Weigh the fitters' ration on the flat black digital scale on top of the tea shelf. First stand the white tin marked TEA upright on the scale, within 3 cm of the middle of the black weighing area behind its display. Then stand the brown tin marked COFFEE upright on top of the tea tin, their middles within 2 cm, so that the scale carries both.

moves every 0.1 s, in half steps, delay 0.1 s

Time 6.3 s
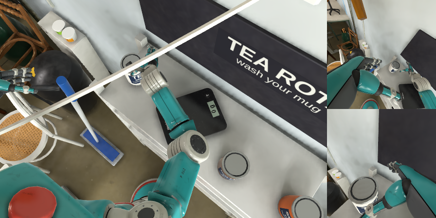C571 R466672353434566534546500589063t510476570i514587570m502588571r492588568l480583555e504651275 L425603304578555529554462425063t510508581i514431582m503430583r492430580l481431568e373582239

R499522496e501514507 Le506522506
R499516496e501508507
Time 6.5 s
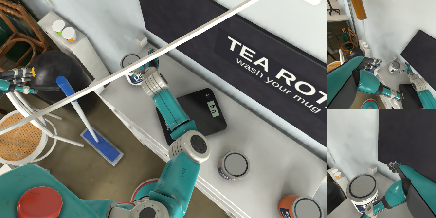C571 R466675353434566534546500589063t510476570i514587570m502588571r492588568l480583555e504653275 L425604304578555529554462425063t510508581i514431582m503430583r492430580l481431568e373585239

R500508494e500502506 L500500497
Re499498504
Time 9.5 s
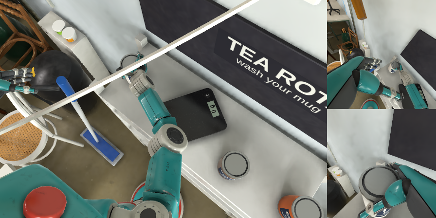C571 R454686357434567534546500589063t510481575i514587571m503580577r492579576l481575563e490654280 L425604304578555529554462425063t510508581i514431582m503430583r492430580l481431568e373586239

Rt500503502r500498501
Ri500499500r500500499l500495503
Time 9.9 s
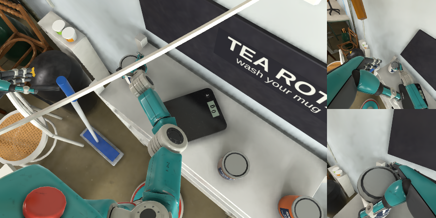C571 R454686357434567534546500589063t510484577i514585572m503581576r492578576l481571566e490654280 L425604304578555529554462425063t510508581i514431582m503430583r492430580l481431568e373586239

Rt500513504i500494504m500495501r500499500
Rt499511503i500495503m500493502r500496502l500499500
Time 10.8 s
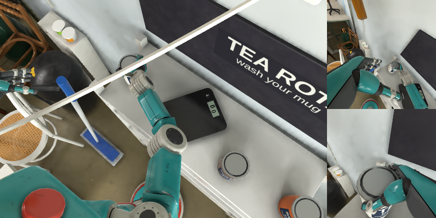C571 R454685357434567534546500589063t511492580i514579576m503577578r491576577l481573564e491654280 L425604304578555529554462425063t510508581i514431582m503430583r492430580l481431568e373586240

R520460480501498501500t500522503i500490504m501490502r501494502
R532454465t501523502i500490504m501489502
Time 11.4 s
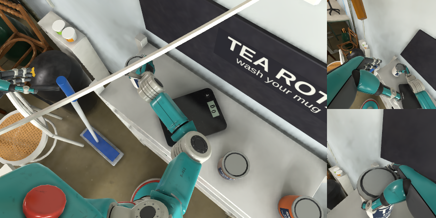C571 R466675347433567533544500590063t511493580i513578576m502577578r491576577l481572565e512654271 L425604304578555529554462425063t510508581i514431582m503430583r492430580l481431568e373586239

R573488432
R572492431500498500500t499526501i500488504m501488502
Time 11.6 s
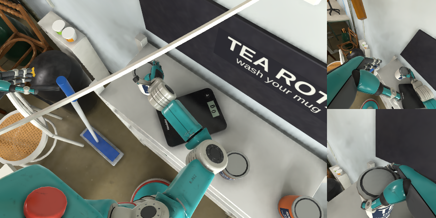C571 R474673340433567532543500590063t511493580i513578576m502577578r491576577l481572565e521652265 L425604304578555529554462425063t510508581i514431582m503430583r492430580l481431568e373586239

R572496431500498500500
R572498431500496500500
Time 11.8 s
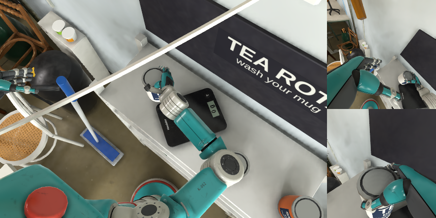C571 R482673333433567532543500590063t511493580i513578576m502577578r491576577l481572565e528648258 L425604304578555529554462425063t510508581i514431582m503430583r492430580l481431568e373586239

R572502431
R569504433500498500500
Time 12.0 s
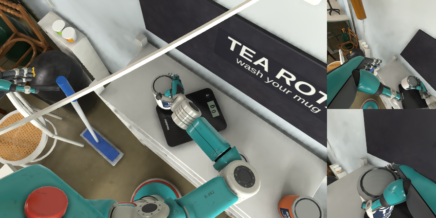C571 R489673326432566531542500591063t510493580i513578576m502577579r491576577l481572565e534642251 L425604304578555529554462425063t510508581i514431582m503430583r492430580l481431568e373586239

R561508442500498500500
R549512450
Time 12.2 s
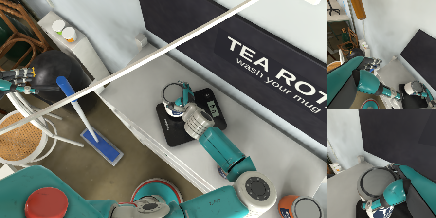C571 R497674320432566531541500591063t510493580i513578576m502577578r491576577l481572565e537634246 L425604304578555529554462425063t510508581i514431582m503430583r492430580l481431568e373586239

R531516463500496500500
R517518475
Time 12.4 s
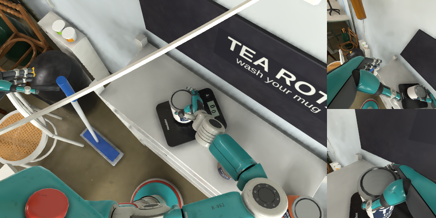C571 R502676316432566530540500591063t510493580i513578576m502577578r491576577l481572565e538630244 L425604304578555529554462425063t510508581i514431582m503430583r492430580l481431568e373586240

R510512484 Le500498500
hold
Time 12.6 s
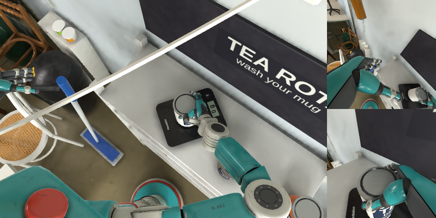C571 R503677314431566529539500592063t510493580i513578576m502577578r491576577l481572565e538631243 L425603305578555529554462425063t510508581i514431582m503430583r492430580l481431568e373584240

Rt499526501i500489504r501492503
hold
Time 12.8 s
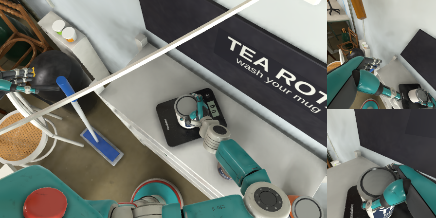C571 R503678314431566529539500592063t510493580i513578576m502577578r491576577l481572565e539631243 L425604304578555529554462425063t510508581i514431582m503430583r492430580l481431568e373585239

R499496493
Rr501491503
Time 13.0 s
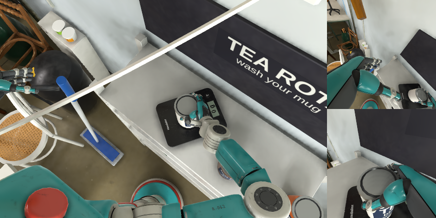C571 R503678314431566529539500592063t510493580i513578576m502577578r491576577l481572565e539631243 L425604304578555529554462425063t510508581i514431582m503430583r492430580l481431568e373585239

hold
R499498493
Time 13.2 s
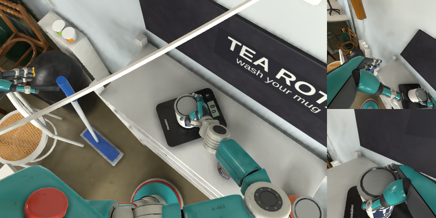C571 R503678314431566529539500592063t510493580i513578576m502577578r491576577l481572565e538631243 L425604304578555529554462425063t510508581i514431582m503430583r492430580l481431568e373585239

R496502490
R493504490
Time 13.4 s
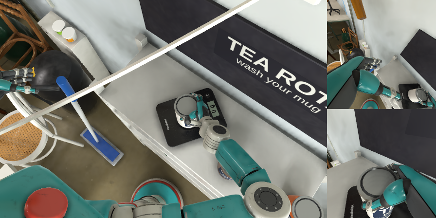C571 R503679314431566529539500592063t510493580i513578576m502577578r491576577l481572565e538632243 L425604304578555529554462425063t510508581i514431582m503430583r492430580l481431568e373585239

R493506490
R494506492
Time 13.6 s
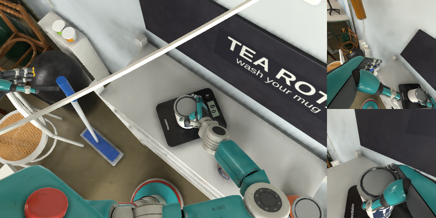C571 R503679313431566529539500592063t510493580i513578576m502577578r491576577l481572565e538633242 L425604304578555529554462425063t510508581i514431582m503430583r492430580l481431568e373585239

R496506493
R497508494i500490504r501490503
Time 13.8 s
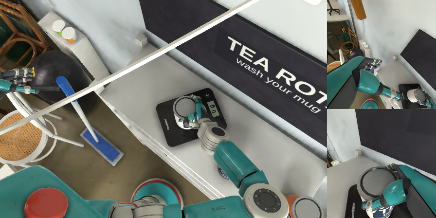C571 R502680313431566529539500592063t510493580i513578576m502577578r491576577l481572565e538634242 L425604304578555529554462425063t510508581i514431582m503430583r492430580l481431568e373585239

R499496493
hold
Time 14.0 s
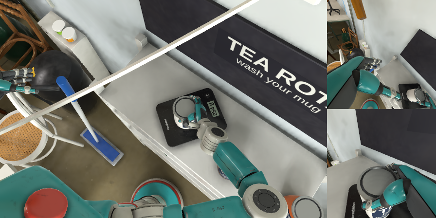C571 R502681313431566530539500592063t511493580i514579576m503577578r492576577l481572565e538635242 L425604304578555529554462425063t510508581i514431582m503430583r492430580l481431568e373585240

hold
hold
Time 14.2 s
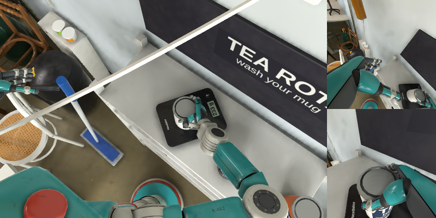C571 R502681313431566529539500592063t510493580i513579576m502577578r491576577l481572565e538634242 L425604304578555529554462425063t510508581i514431582m503430583r492430580l481431568e373585240

hold
hold
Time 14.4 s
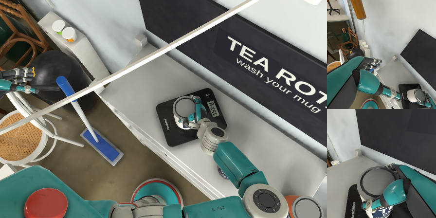C571 R502681313431566529539500592063t510493580i513579576m502577578r491576577l481572565e538634242 L425604305578555529554462425063t510508581i514431582m503430583r492430580l481431568e373585240

Rt500524502r501491503
R497498494t499511502i500495502m501494502r501495502
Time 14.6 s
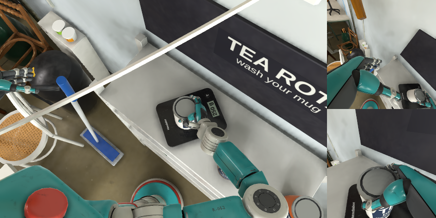C571 R502681313431566529539500592063t510493580i513579576m502577578r491576577l481572565e538634242 L425604304578555529554462425063t510508581i514431582m503430583r492430580l481431568e373585239

Rt500499500i500501500m500501500r500501500
Rt500498499i500503498m500502498r500503498l500502498
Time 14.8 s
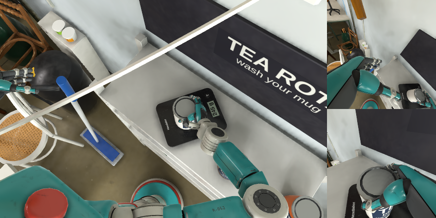C571 R502681313431566529539500592063t510492580i513579576m502578579r491576577l481572565e538634242 L425604304578555529554462425063t510508581i514431582m503430583r492430580l481431568e373585239

Rt499497499i500504497m500504497r500504497l500504496
Rt500492496i500506496m500509493r500511491l498510490
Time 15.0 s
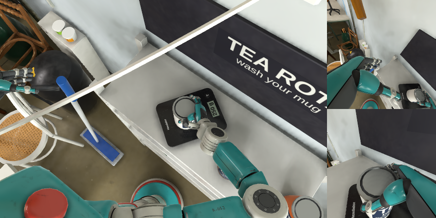C571 R502681313431566529539500592063t510490579i513581575m502579577r491578576l481573564e538634242 L425604304578555529554462425063t510508581i514431582m503430583r492430580l481431568e373585240

Rt499486490l499507493
Rt499489492i500503498l499506494
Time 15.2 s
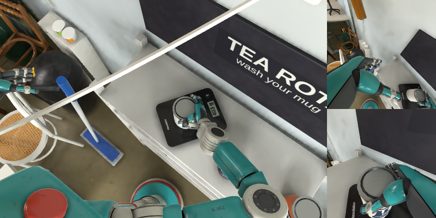C571 R502681313431566529539500592063t510484578i513585572m502585574r491585571l480580558e538634242 L425604304578555529554462425063t510508581i514431582m503430583r492430580l481431568e373585240

R500498494t501494494i500502498
Rt501498498
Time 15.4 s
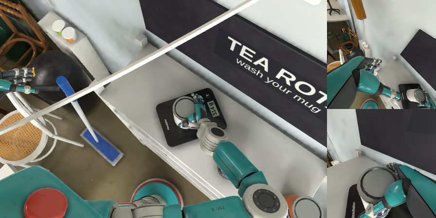C571 R502681313431566529539500592063t509476571i513586571m502587571r491588568l480583555e538634242 L425604304578555529554462425063t510508581i514431582m503430583r492430580l481431568e373585240

hold
hold
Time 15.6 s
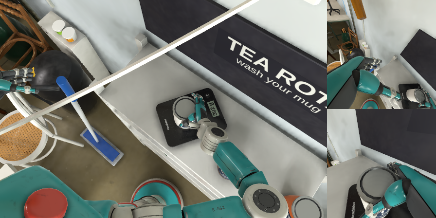C571 R502681313431566529539500592063t510475570i513587570m502588571r491588568l479583554e538634242 L425604304578555529554462425063t510508581i514431582m503430583r492430580l481431568e373585240

hold
hold
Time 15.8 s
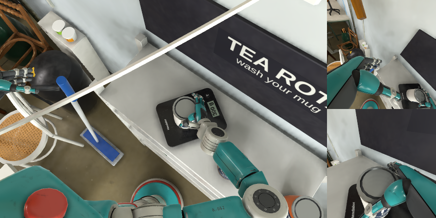C571 R502681313431566529539500592063t510475570i513588570m502588571r491588568l479583554e538634242 L425604304578555529554462425063t510508581i514431582m503430583r492430580l481431568e373585240

hold
R496496493
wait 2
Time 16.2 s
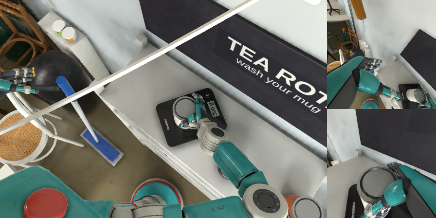C571 R502680313431566529539500592063t510475570i513588570m502588571r491588568l479583554e538634242 L425604304578555529554462425063t510508581i514431582m503430583r492430580l481431568e373585240

hold
R506492492
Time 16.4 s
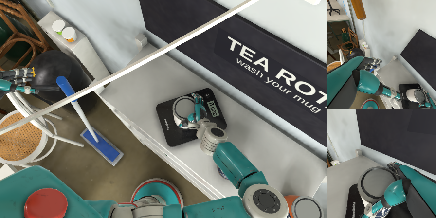C571 R502680313431566529539500592063t510475570i513588570m502588571r491588568l479583554e538634242 L425604304578555529554462425063t510508581i514431582m503430583r492430580l481431568e373585240

R511484489
R514482486
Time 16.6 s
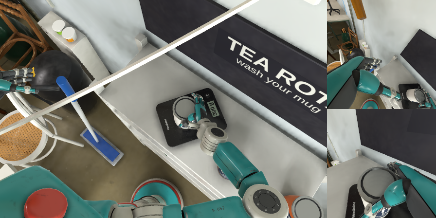C571 R503680312431566529540500592063t510475570i513588570m502588571r491588568l479583554e539632241 L425604304578555529554462425063t510508581i514431582m503430583r492430580l481431568e373585240

R514482486
R518480484
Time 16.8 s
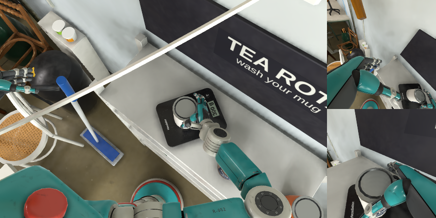C571 R504678311431566529539500592063t510475570i513588570m502588571r491588568l479583554e539631240 L425604304578555529554462425063t510508581i514431582m503430583r492430580l481431568e373585240

R524478484500504500500
R527476482
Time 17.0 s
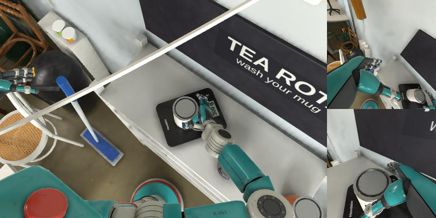C571 R507676310431566530540500592063t510475570i513588570m502588571r491588568l479583554e539631237 L425604304578555529554462425063t510508581i514431582m503430583r492430580l481431568e373585240

R528476480500504500500
R530478476500504500500
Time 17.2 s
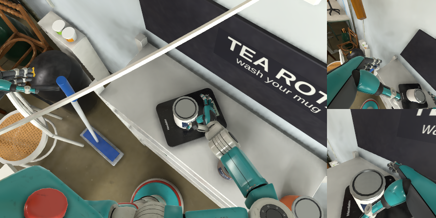C571 R510674309432566531542500591063t510475570i513588570m502588571r491588568l479583554e539632232 L425604304578555529554462425063t510508581i514431582m503430583r492430580l481431568e373585240

R547478459499512499500e487532434
R565478440500524497500e473548408
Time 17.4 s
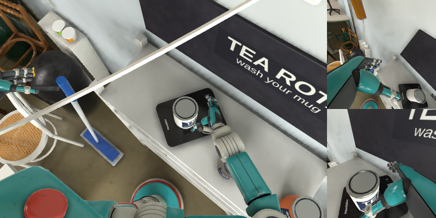C571 R514672306433567532544501590063t510475570i513588570m502588571r491588568l479583554e538635226 L425604304578555529554462425063t510508581i514431582m503430583r492430580l481431568e373585240

R571482423500532497500e456558400
R568486415499534499500e443556407
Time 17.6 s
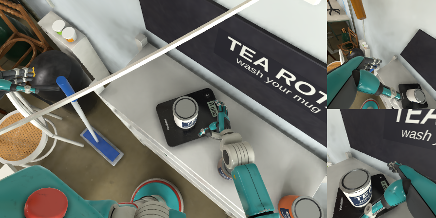C571 R521670300437567539553500585063t510475570i513588570m502588571r491588568l479583554e534641215 L425604305578555529554462425063t510508581i514431582m503430583r492430580l481431568e373585239

R558490411499536499500e432554418
R549492411499538499500e423552429
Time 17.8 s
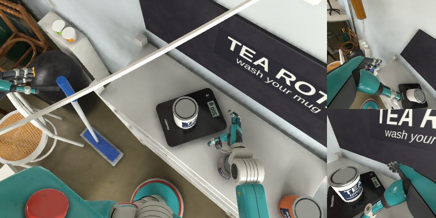C571 R529668291442568546563500578063t510475570i513588570m502588571r491588568l479583554e527646206 L425604304578555529554462425063t510508581i514431582m503430583r492430580l481431568e373585240

R539496409499538499500e415550441
R532498408499538499500e408548454
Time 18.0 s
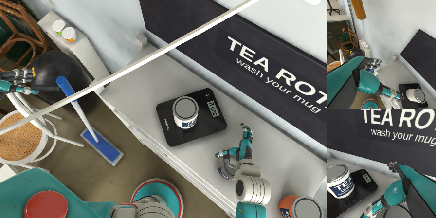C571 R534668282450568553573500568063t510475570i513588570m502588571r491588568l479583554e518652199 L425604304578555529554462425063t510508581i514431582m503430583r492430580l481431568e373585240

R525506407499536499500e408536462
R518516411499534499500e416518465
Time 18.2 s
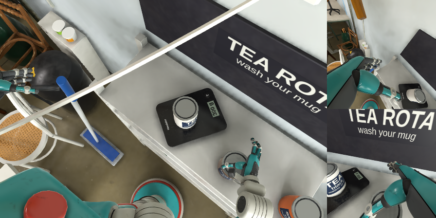C571 R537668273458569559582500558063t510475570i513588570m502588571r491588568l479583554e508656195 L425604304578555529554462425063t510508581i514431582m503430583r492430580l481431568e373585240

R515528431499528499500
R513538453499518499500
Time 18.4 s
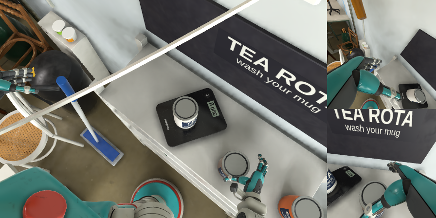C571 R539670264465569563588500548063t510475570i513588570m502588571r491588568l479583554e501657192 L425604304578555529554462425063t510508581i514431582m503430583r492430580l481431568e373585240

R508528477499508499500
R504512493
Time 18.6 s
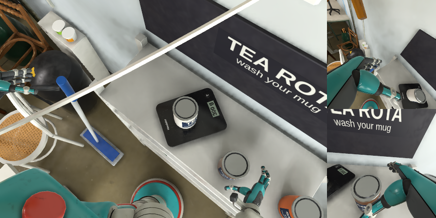C571 R540674260469570565590500543063t510475570i513588570m502588571r491588568l479583554e498657192 L425604304578555529554462425063t510508581i514431582m503430583r492430580l481431568e373585240

hold
hold
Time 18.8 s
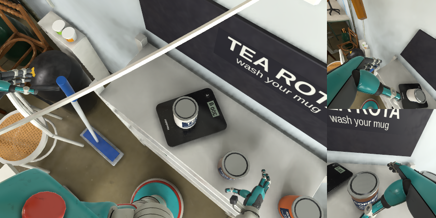C571 R541675260470570565590499543063t510475570i513588570m502588571r491588568l479583554e498657192 L425604304578555529554462425063t510508581i514431582m503430583r492430580l481431568e373585240

hold
hold
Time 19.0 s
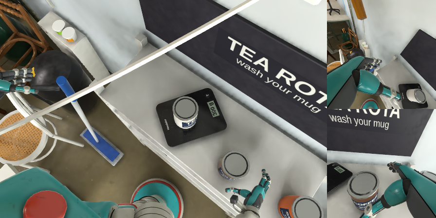C571 R541675260470570565590500543063t510475570i513588570m502588571r491588568l479583554e498657192 L425604304578555529554462425063t510508581i514431582m503430583r492430580l481431568e373585240

R499498496
hold
hold
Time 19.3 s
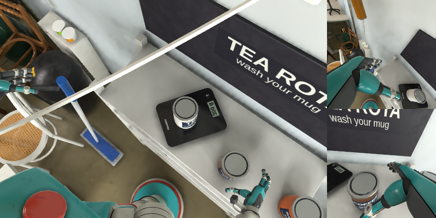C571 R541675260470570565590500543063t510475570i513588570m502588571r491588568l479583554e498657192 L425604304578555529554462425063t510508581i514431582m503430583r492430580l481431568e373585240

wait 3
R501500501
hold
